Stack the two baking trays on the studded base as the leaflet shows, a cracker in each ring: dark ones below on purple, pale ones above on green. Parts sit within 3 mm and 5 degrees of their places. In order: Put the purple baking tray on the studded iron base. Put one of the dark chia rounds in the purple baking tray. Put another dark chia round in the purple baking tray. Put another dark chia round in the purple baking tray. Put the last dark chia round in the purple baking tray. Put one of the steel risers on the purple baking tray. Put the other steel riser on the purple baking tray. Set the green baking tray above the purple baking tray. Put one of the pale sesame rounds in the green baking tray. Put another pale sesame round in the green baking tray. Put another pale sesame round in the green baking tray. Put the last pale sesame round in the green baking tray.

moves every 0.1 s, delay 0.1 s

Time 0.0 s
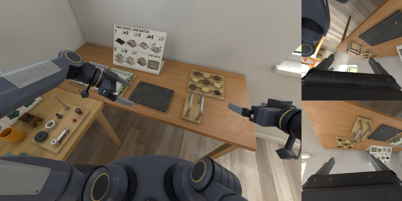C553 R588590311499565576400500499110e544548202 L480598332573568506481512598110e421534256

hold
R500497500 L500497500
R500490500e500491500 L500490500e500491500
R500482499e500482500 L500482499e500482500
R500477499e500478500 L500476499e500478499
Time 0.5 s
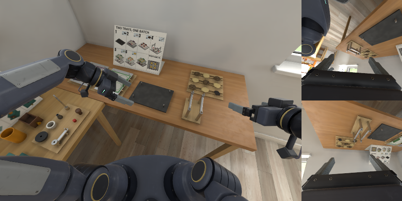C553 R588589311499565576400500499110e544548202 L480598332573568506481512598110e421534256

R500474499e499479500 L500474500e500479499
R500475500e499479501 L500476500e500479499
R500479500e500479500 L500479499e500479500
R500484500e501480500 L500483499e500480501
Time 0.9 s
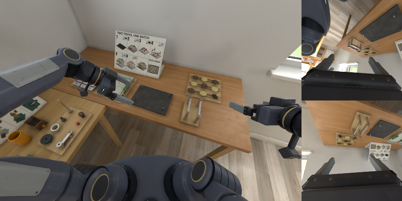C553 R588588311499565576400500499110e544549202 L480597332573568506481512598110e421536255

R500489500e502483499 L500489500e500483502
hold
hold
hold
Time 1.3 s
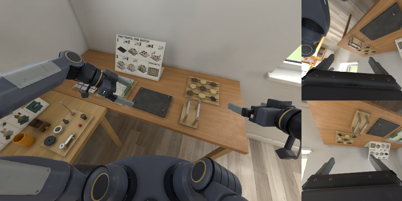C553 R587590311499565576400500499110e544548202 L480599332573568506481512598110e421534256

hold
hold
B503497497
B513490487
L502500501 B525480474
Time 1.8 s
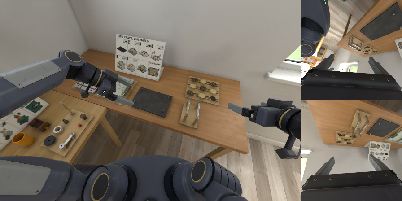C553 R588590312499565576400500499110e546548204 L480598332573568506481511598110e423534259

R504502504 B534473464
B539468458
B539468458
B533473465
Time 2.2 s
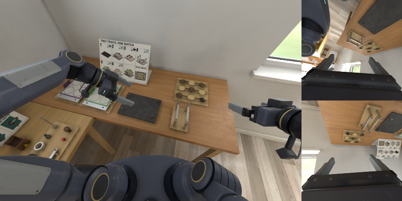C553 R588590311499565576400500499110e545548203 L480598332573568506481512598110e423534259

B523481475
B511491488
hold
hold
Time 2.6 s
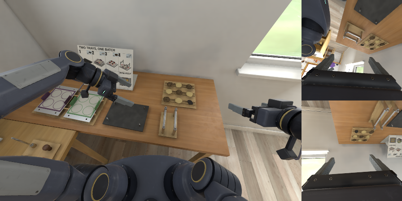C553 R587590311499565576400500499110e543548201 L480598331573568506481512598110e420534254

hold
hold
hold
hold
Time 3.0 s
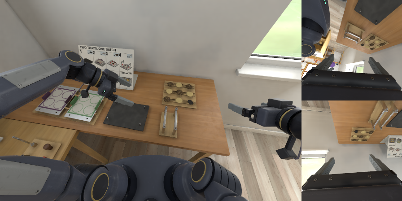C553 R588590311499565576400500499110e544548202 L480598332573568506481512598110e421534256

hold
R493504512499496496460 L485503505502501500460
R487509525498492492460 L470507511504502501460
R485512529496487487460 L458510517509505503460
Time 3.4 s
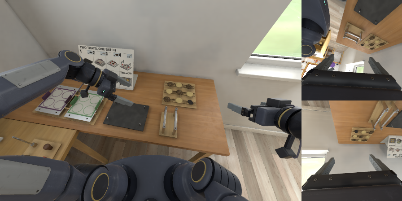C553 R586591315498566575400504495110e547546205 L475599334573568507482510598110e421535257

R487511527495482482500 L451511520516508505500
R489508523496479481460 L450511520520510506460
R489508520496478481473 L449511519522511508460
R489508519496478481500 L448512519523512510460
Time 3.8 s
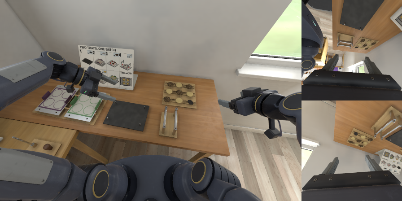C553 R580596326496572570410528467070e558540214 L455604342569570515495484599069e420535261

R489508520496478481500 L446512519523513511469
R489508521497477482500 L446512517523513512500
R489508520497477483500 L448512514522513512500
R489508519497476483500 L445512511521514514500
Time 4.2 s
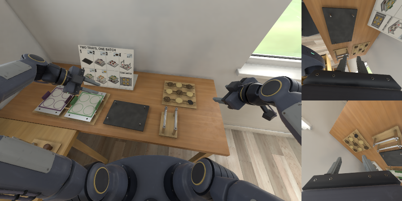C553 R575600335494577564437547438064e566537224 L431609350562574527518453586030e418537266

R490508520498476484500 L445511509520514515500
R489508520498475484500 L444511507519515516500
R489507519498476485500 L445511505518515516500
R489507520499475485500 L444512503517515517500
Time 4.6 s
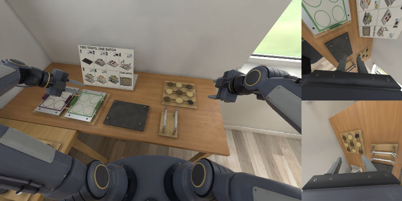C553 R570603344492581558477555420064e574535236 L407615354552577537547438563030e414540272

R490508520500475486500 L444511500516515518500
R490508519500475487500 L445510498515515519500
R490508519500475486500 L445511497514515520500
R490509519500474487500 L445515498513515520500
